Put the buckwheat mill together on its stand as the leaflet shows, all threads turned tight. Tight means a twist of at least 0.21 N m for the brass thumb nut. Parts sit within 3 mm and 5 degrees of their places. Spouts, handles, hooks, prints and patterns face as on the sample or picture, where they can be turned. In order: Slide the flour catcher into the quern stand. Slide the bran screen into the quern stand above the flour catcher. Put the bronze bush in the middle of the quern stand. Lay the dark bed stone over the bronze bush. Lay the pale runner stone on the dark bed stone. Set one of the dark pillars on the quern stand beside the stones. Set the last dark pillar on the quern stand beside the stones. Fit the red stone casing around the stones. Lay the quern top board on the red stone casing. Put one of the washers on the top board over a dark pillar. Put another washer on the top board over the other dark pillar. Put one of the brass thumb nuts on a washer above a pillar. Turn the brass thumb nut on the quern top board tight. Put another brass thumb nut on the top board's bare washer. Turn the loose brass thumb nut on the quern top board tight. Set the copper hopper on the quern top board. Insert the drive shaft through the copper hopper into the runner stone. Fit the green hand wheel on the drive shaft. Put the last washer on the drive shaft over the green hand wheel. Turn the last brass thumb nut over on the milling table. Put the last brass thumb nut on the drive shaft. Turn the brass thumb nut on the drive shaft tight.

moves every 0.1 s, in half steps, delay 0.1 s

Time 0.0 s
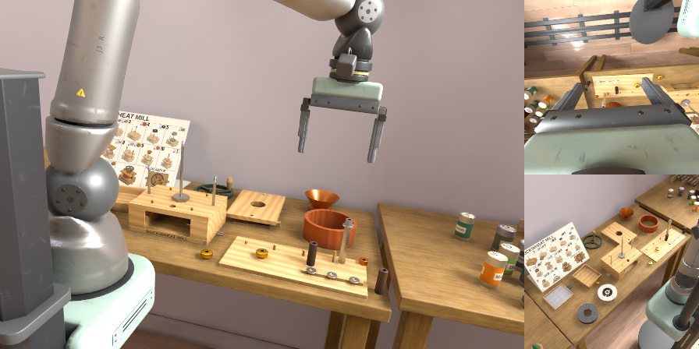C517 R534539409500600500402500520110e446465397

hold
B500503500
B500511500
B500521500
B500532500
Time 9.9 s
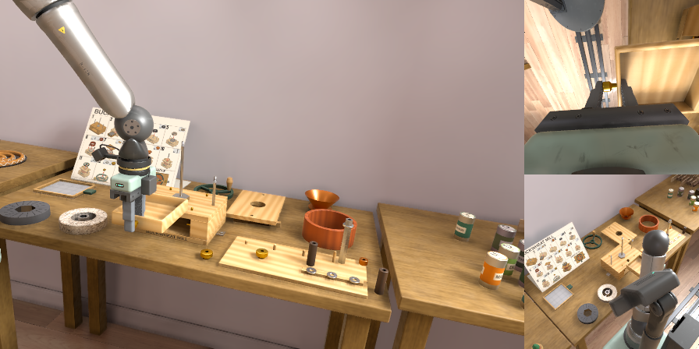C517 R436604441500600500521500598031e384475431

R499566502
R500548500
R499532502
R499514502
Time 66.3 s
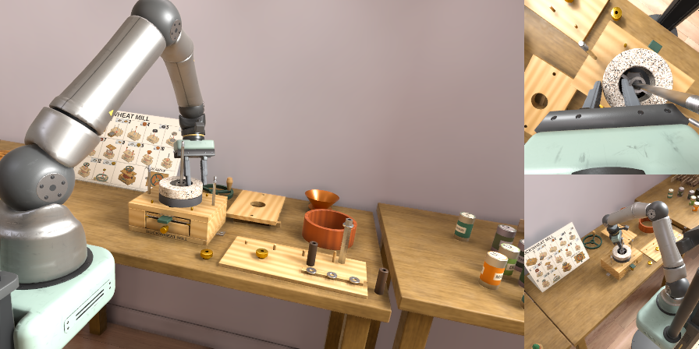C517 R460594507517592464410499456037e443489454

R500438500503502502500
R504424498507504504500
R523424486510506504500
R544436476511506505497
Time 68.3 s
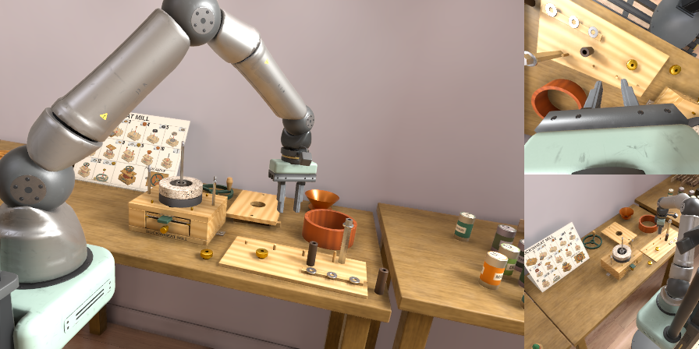C517 R528595468501600494404499473034e471490421

R555538469507504500500
R544530476506504502500
R531522481504502500500
R520514487
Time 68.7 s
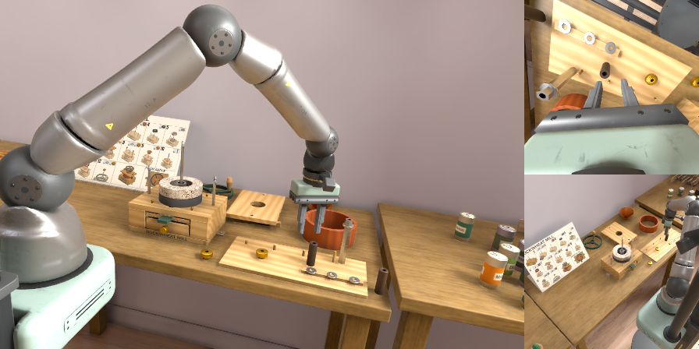C517 R540603461500600499403499476034e478496418

R511506493
hold
hold
hold
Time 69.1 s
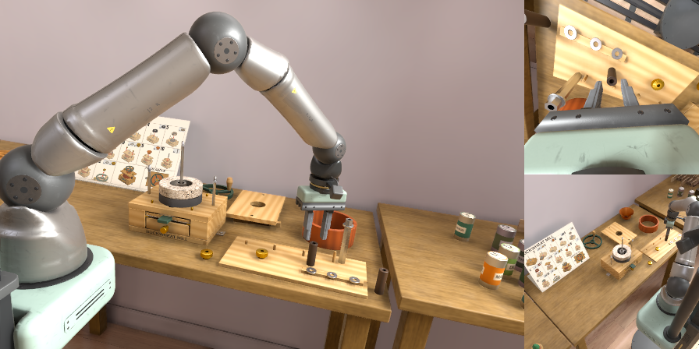C517 R542605460500600500403500476034e479497417

hold
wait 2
R500512500502502501500
R500526500
R500532500
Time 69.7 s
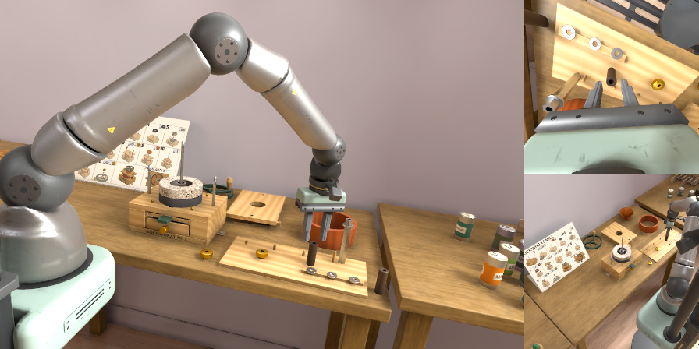C517 R542607460500600500403500477034e480498417

R500528500e513516499
R500524500
R500520500
R500510500
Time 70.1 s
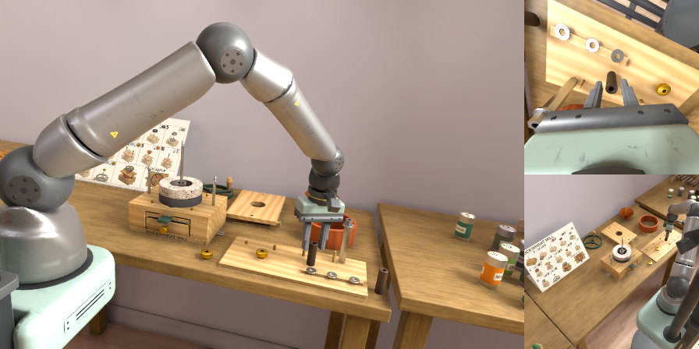C517 R542613460500600501403500477034e482501417

hold
hold
R500500500500500500467
hold
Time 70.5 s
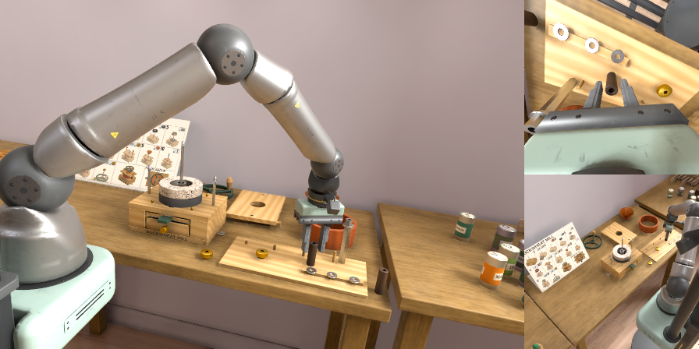C517 R542613460500600501403500477022e482501417

hold
hold
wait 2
R492486502
R479470503
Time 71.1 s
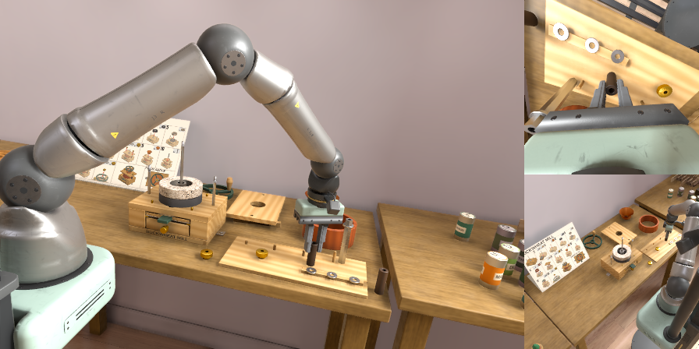C517 R541612460500600501403500477020e481500417

R452464505500502500500
R426466508
R410464512499504502500
R405462511499504502500
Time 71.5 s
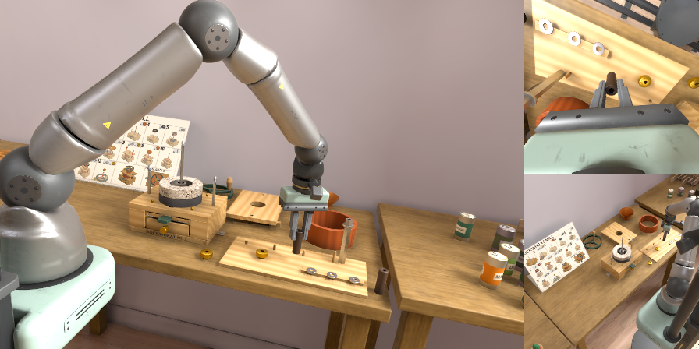C517 R526604462500600500402500479020e471490417

R405462511500504500500
R405462511500504500500
R407464512499504502500
R407464512501504503500
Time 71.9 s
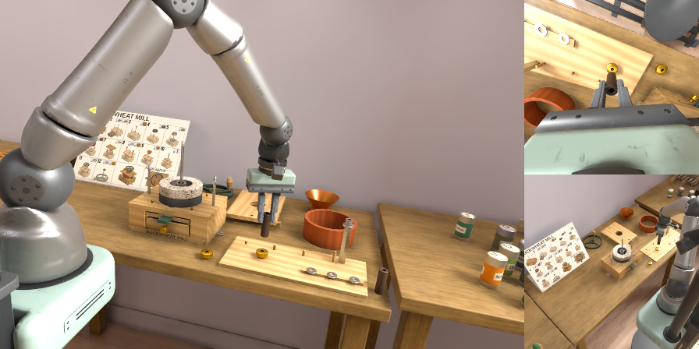C517 R506596465500600500402500482020e456478417

R405462511501504503500
R407462512500504500500
R408462518500504500500
R409462525499504502500
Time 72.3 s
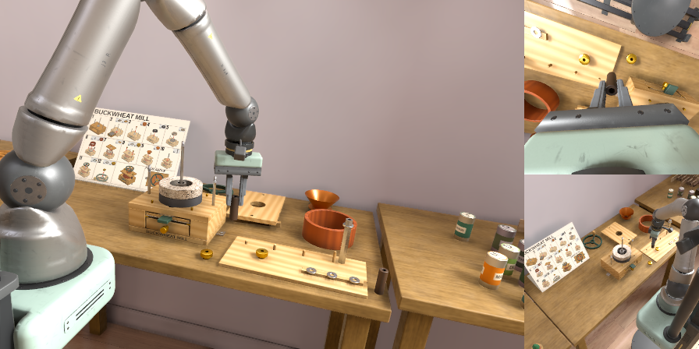C517 R485587468500600501401501485020e439470415

R413462533499504502500
R417462542
R420462549500504500500
R422462552500504500500
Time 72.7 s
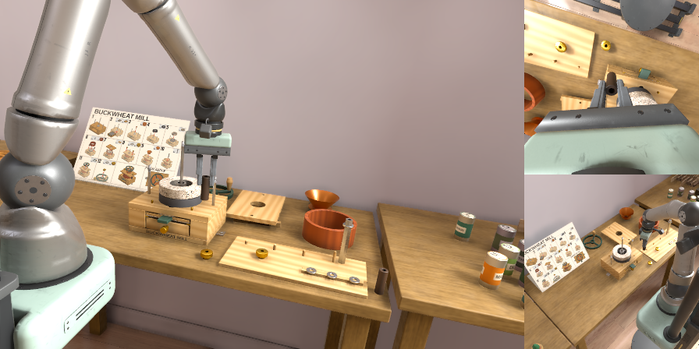C517 R466579477500600500401500488020e427467414

R424462556502504501500
R425462559502504501500
R425464559499504502500
R428464558
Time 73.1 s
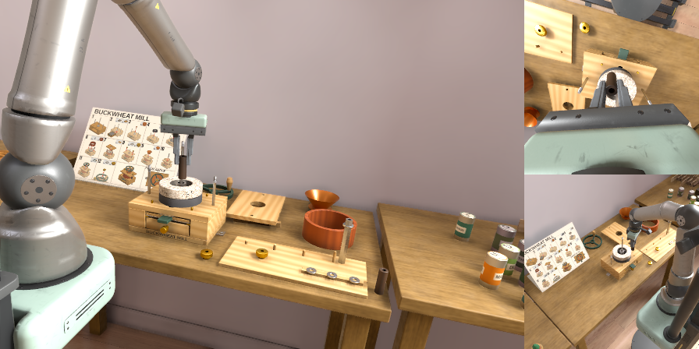C517 R449570489500600500400500491020e422466416

R428464558500504500500
R425466559e505504518
R426476557502504501500
R434490553502504501500
